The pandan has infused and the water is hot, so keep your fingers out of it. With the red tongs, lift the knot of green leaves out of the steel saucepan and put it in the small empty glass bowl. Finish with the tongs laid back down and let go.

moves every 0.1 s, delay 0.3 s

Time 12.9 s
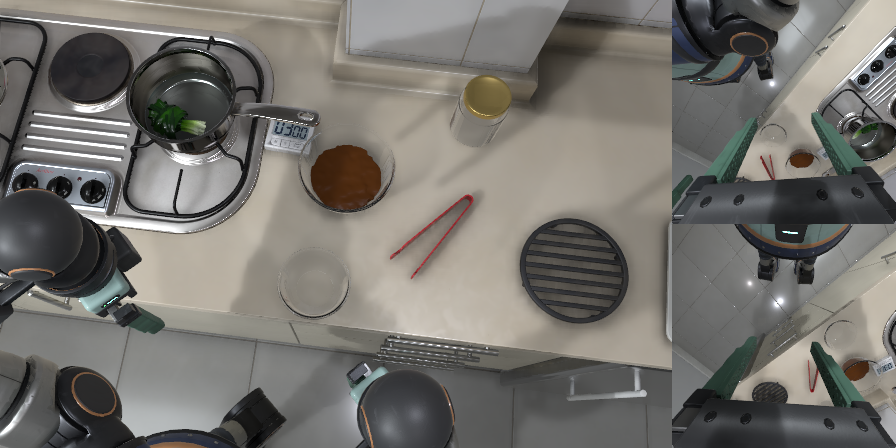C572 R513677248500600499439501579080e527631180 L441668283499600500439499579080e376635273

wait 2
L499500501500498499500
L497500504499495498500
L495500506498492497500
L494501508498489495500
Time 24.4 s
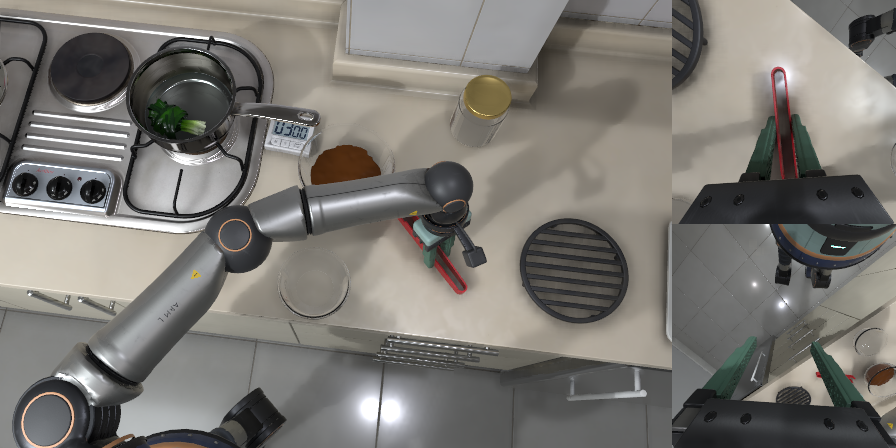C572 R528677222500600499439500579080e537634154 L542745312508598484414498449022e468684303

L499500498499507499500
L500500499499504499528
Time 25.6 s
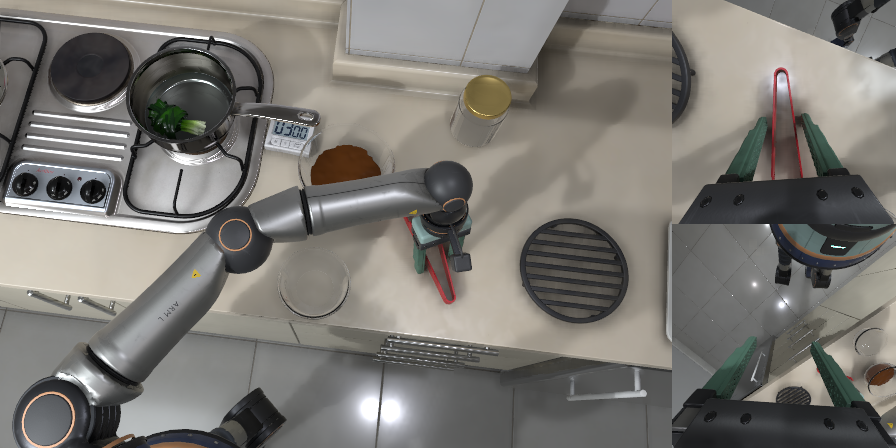C572 R528677222500600499439500579080e537634154 L541745310507598480405500468050e468685303

L501485494514500505500
L503492493516500506500
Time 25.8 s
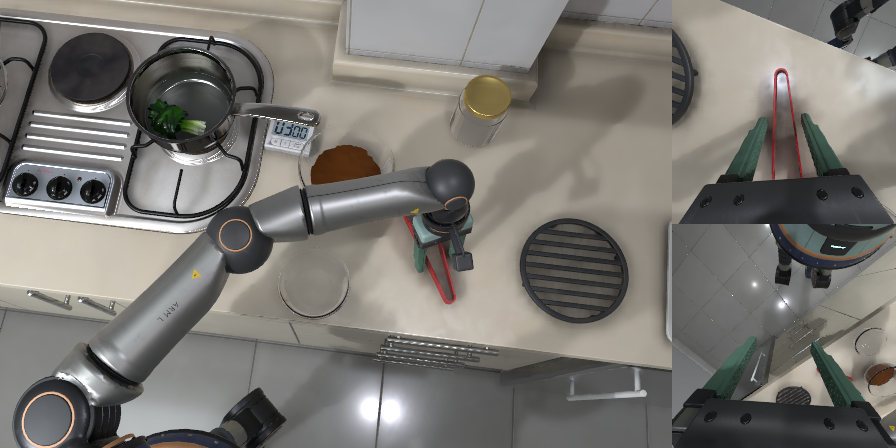C572 R528677222500600499439500579080e537634154 L541742310506598481405500468050e468684303

L502496493517500506500e513485485
L502498493518500506500
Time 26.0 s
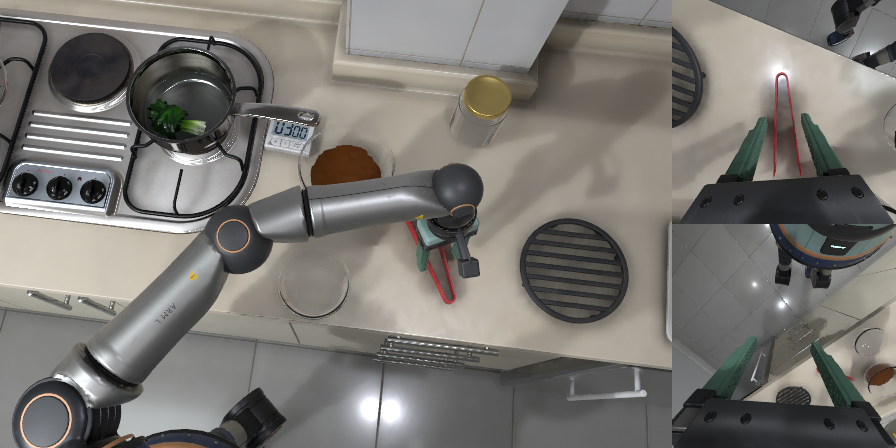C572 R528677222500600499439500579080e537634154 L541737309504599490405500468050e469680302

L502499493517500506500
L502499493517500507500
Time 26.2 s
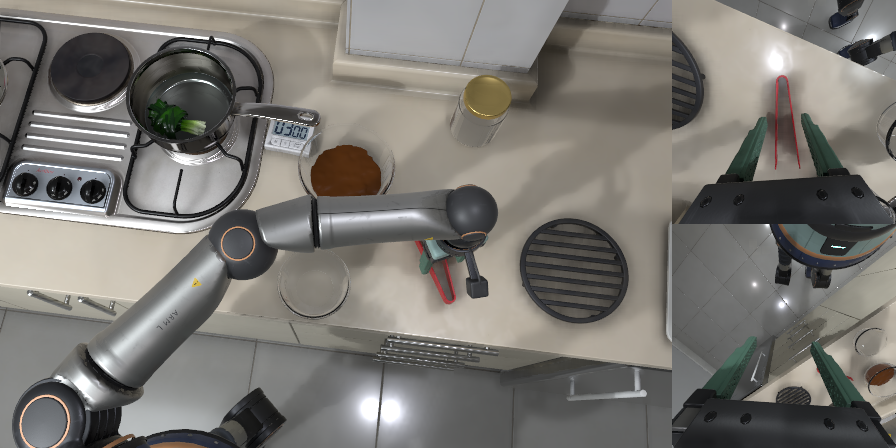C572 R528677222500600499439500579080e537634154 L542736308499600502405500468050e471677299

L502498494517500507500
L502497494517500506500
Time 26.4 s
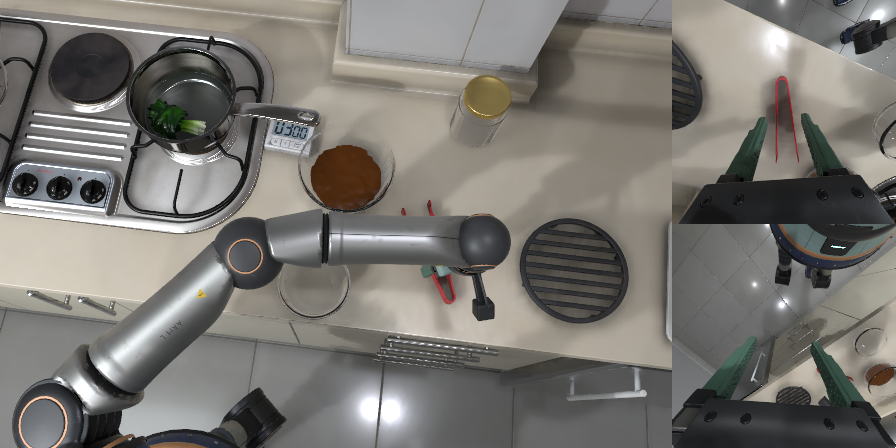C572 R528677222500600499439500579080e537634154 L543735306495599516405501468050e473674296

L502497494516500505500
L502498495513500504500
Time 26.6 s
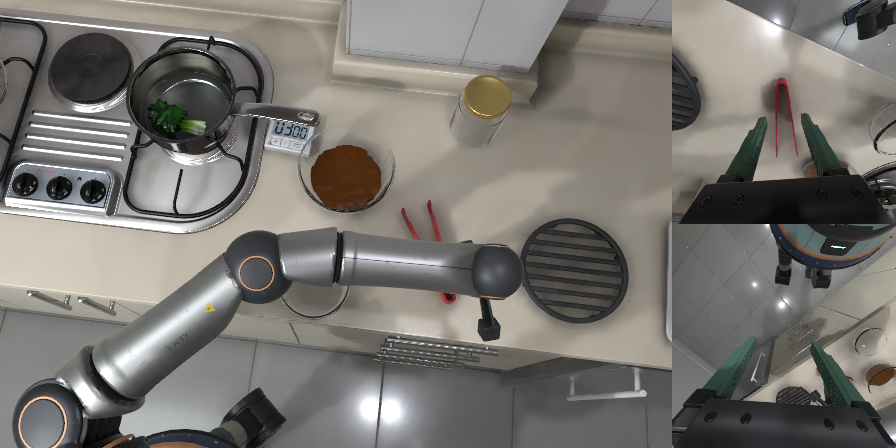C572 R528677222500600499439500579080e537634154 L543735305490595528405500468050e476673291

L501499496509500503500
L500500498505500502500
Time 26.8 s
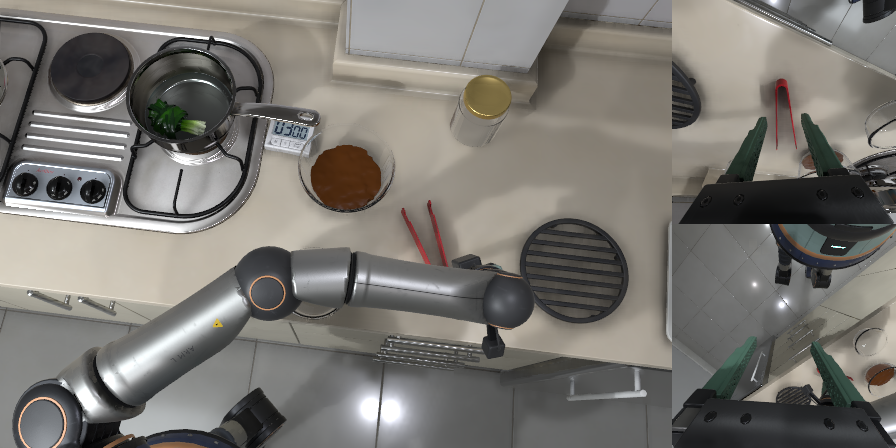C572 R528677222500600499439500579080e537634154 L544734304487591540405500468050e480673286

hold
hold
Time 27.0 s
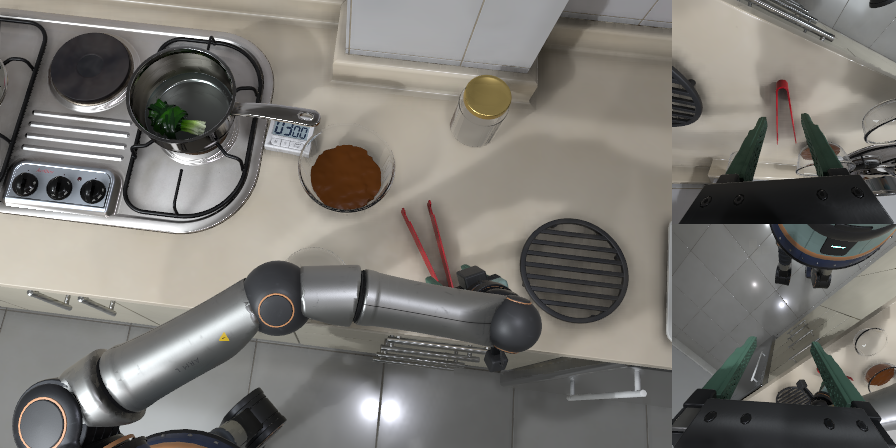C572 R528677222500600499439500579080e537634154 L544733302484586549405501468050e483673280

L498504507500501500500
L496509513
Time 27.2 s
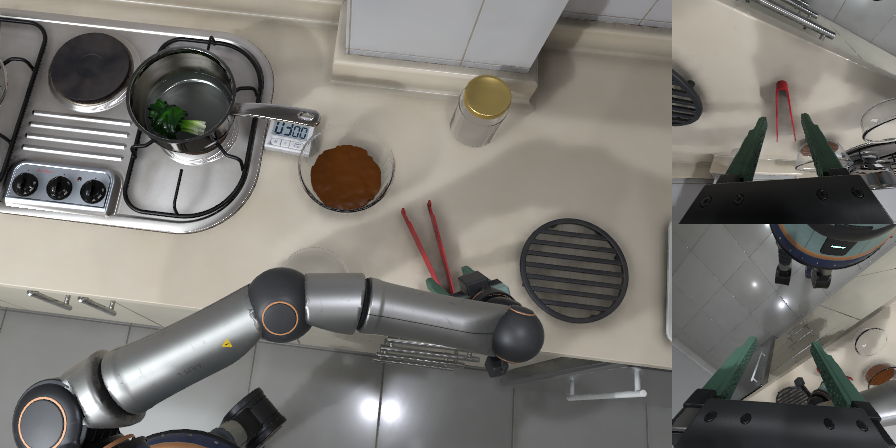C572 R528677222500600499439500579080e537634154 L544733302483585551405500468050e483674280

L495513515500501500500
L496515513500502500500
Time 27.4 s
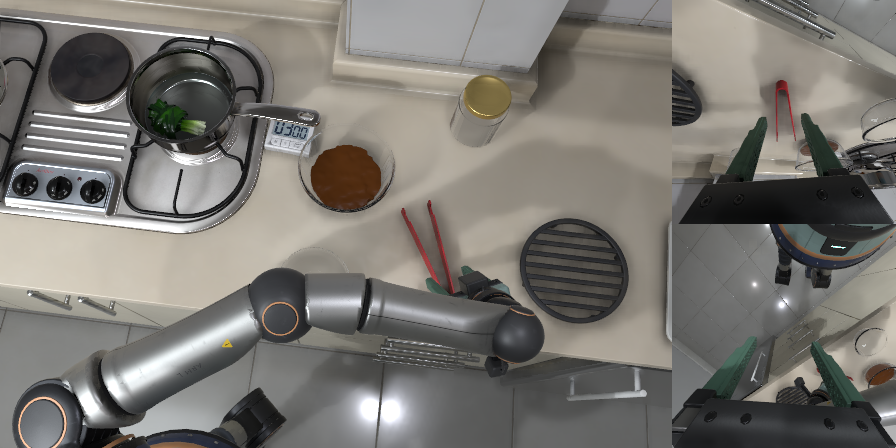C572 R528677222500600499439500579080e537634154 L544733302483585551405500468050e483674280

L497515510
L498514506
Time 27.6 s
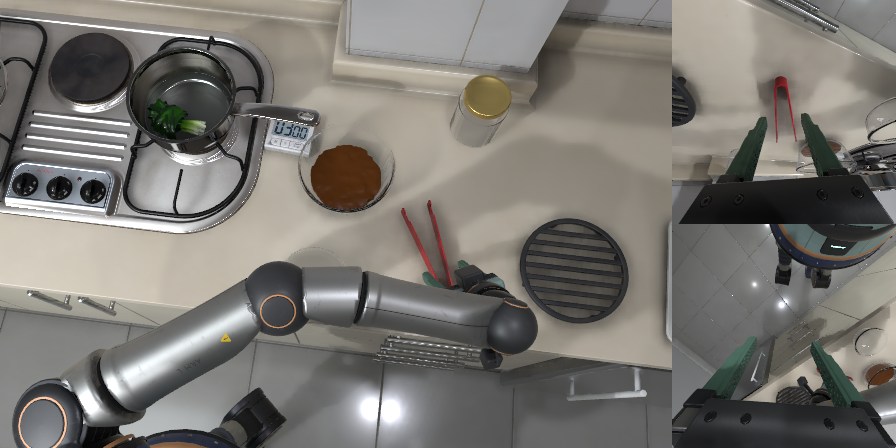C572 R528677222500600499439500579080e537634154 L543736306484585551405500469050e482674282

L499511504
L500507503
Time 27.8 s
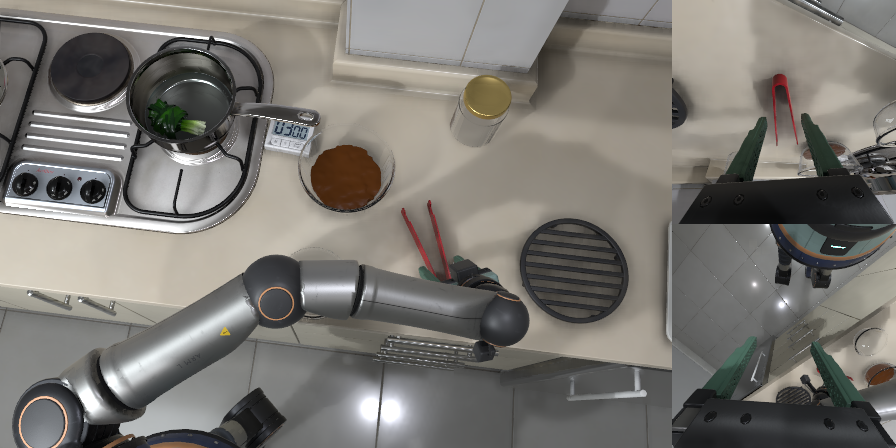C572 R528677222500600499439500579080e537634154 L542739308484585551404500470050e481675284

L500503501
hold
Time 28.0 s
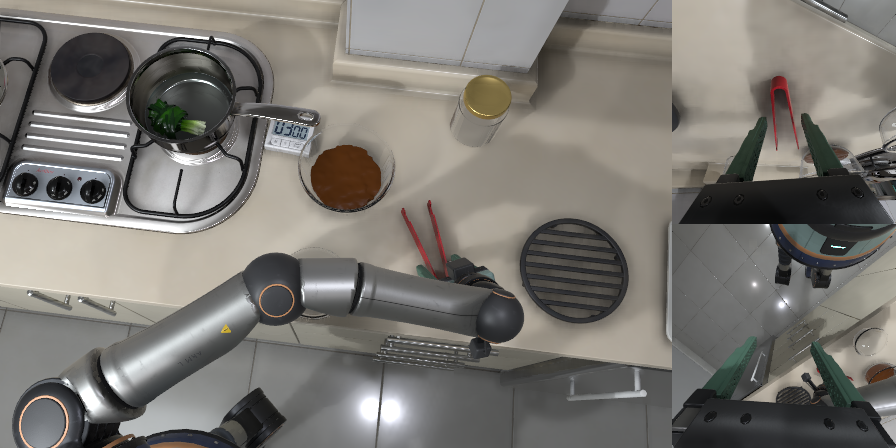C572 R528677222500600499439500579080e537634154 L542742310484585551404500470050e481677285

hold
L500500500500500500479
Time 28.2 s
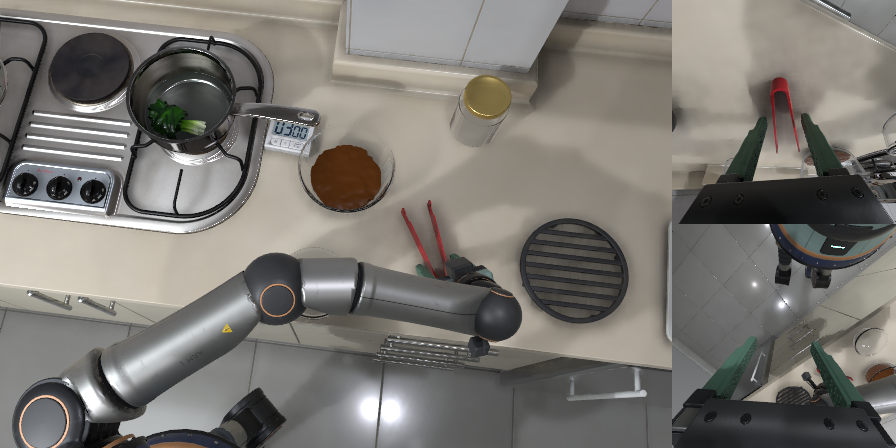C572 R528677222500600499439500579080e537634154 L542743310484585551404500470050e481678285

hold
hold
hold
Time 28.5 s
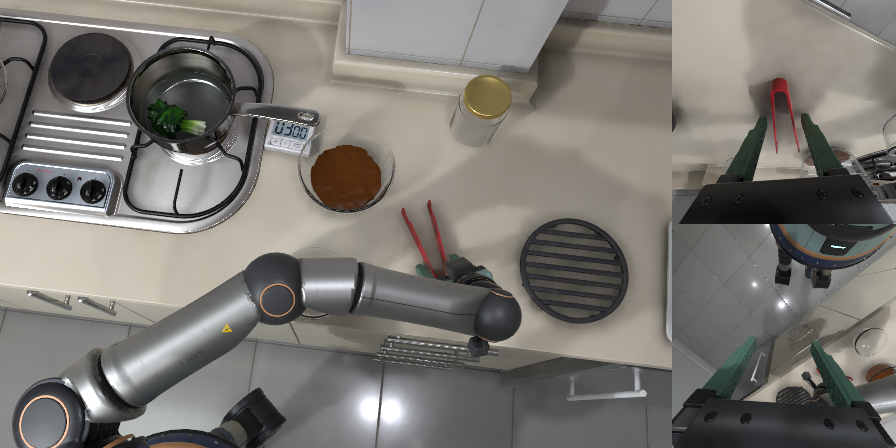C572 R528677222500600499439500579080e537634154 L542743310484585551404500470050e481678285

hold
hold
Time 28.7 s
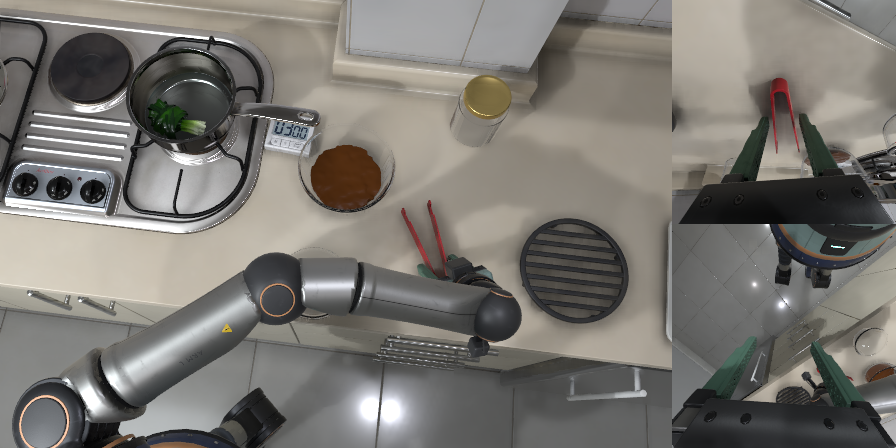C572 R528677222500600499439500579080e537634154 L542743310484585551404500470039e481678285

hold
hold
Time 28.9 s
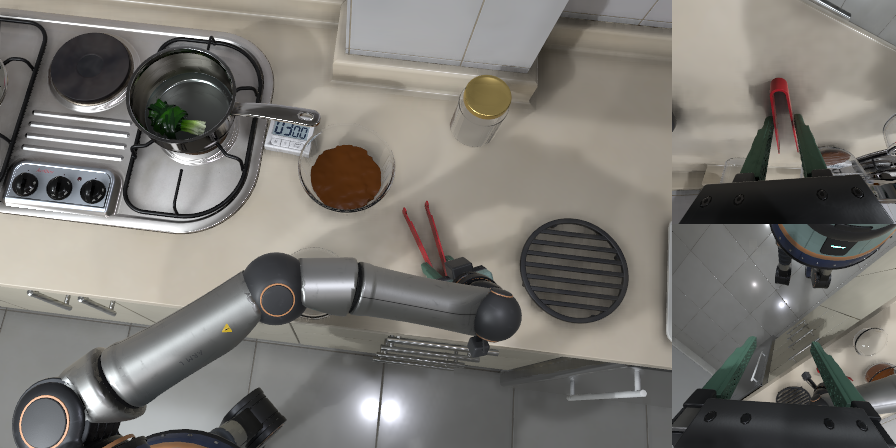C572 R528677222500600499439500579080e537634154 L542743310484585551404500470029e481678285

L499488500499499498500
L499474501498498495500
L498460503498497493500
L496453503497496491500
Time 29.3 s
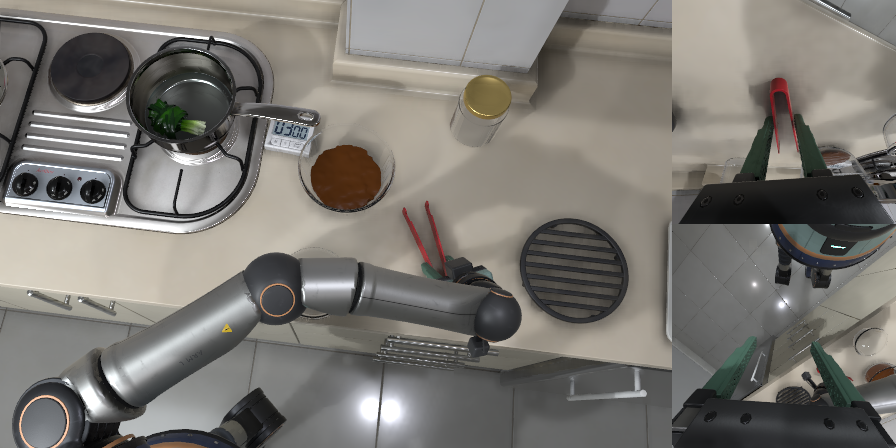C572 R528677222500600499439500579080e537634154 L542743310484585551404500470029e481678285

L493449505496495490500
L489448507495494488500
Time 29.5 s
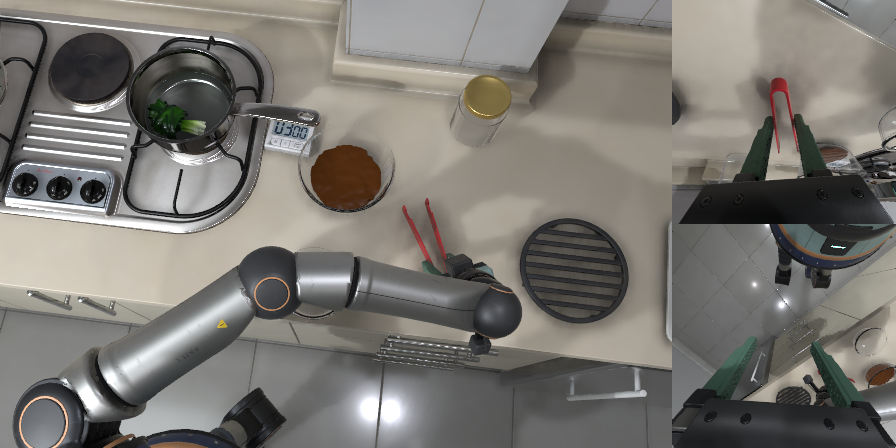C572 R528677222500600499439500579080e537634154 L541738310487586550405503469029e479674287

L484451508494494487500
L480453510493493485500
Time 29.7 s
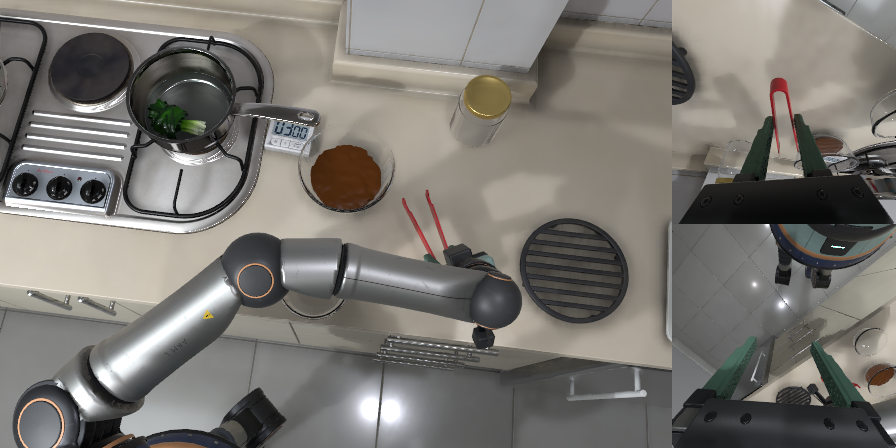C572 R528677222500600499439500579080e537634154 L541728311491587548406509467029e475668290

L475459512492492485500
L472466514492492485500e452485522
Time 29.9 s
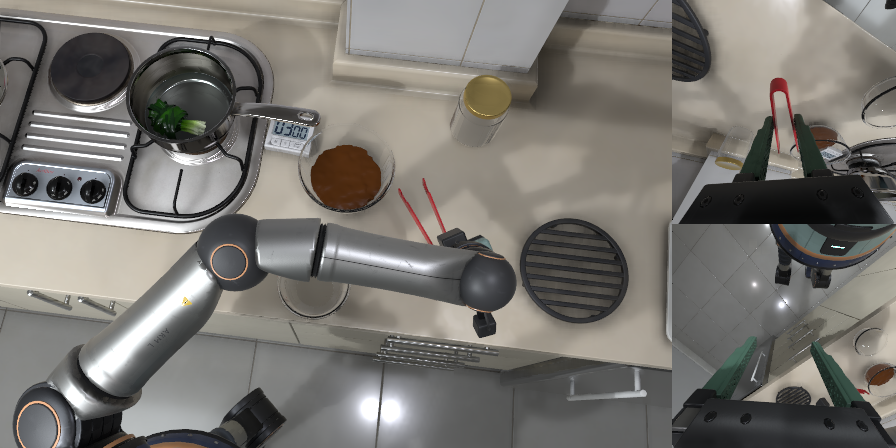C572 R528677222499600499439500579080e538634154 L538714313499590543410518461029e465659297

L470471515491493486500
L468474516491493486500
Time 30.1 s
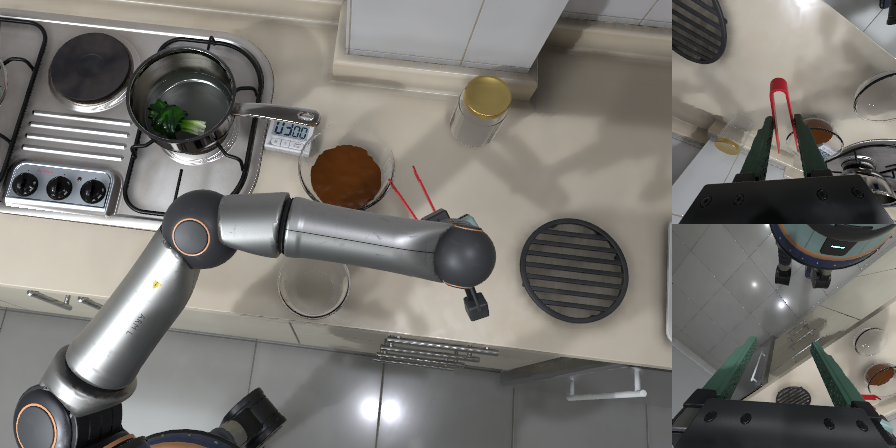C572 R528677222499600499439500579080e537634154 L534707315505592540413524457029e460656299

L465478517490492486500
L464482518490492486500
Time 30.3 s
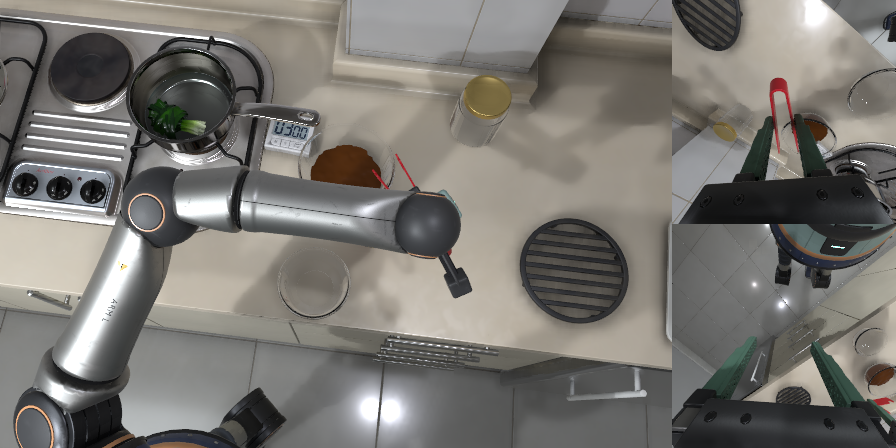C572 R528677222499600499439500579080e537634154 L528699318514593535419531450029e449653305

L463484519490493486500
L461485520489493487500
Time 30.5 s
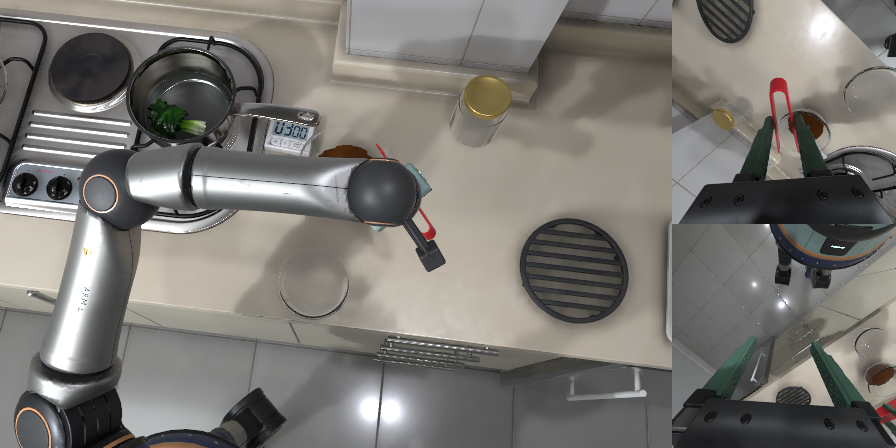C572 R528677222499600499439500579080e538634154 L521693321522593529425536444030e438652309

L460485520489493487500
L460485521489493487500
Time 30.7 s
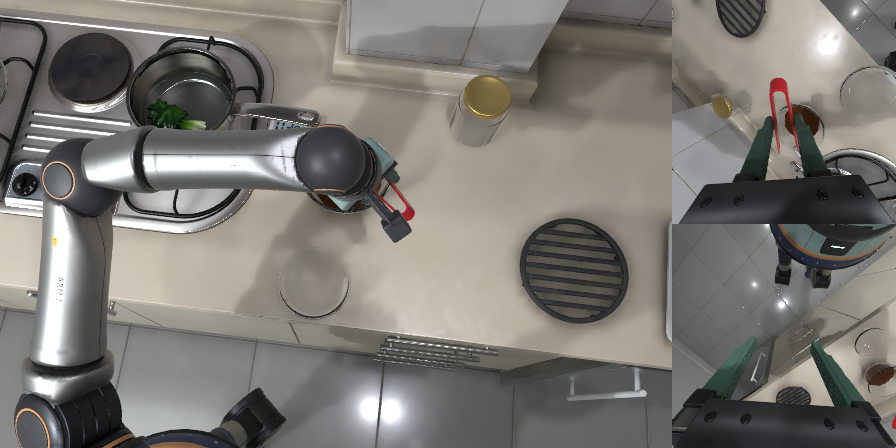C572 R528677222499600499439500579080e538634154 L513690325531592524433539437030e426655313

L458486522488493488500
L457486523487493488500
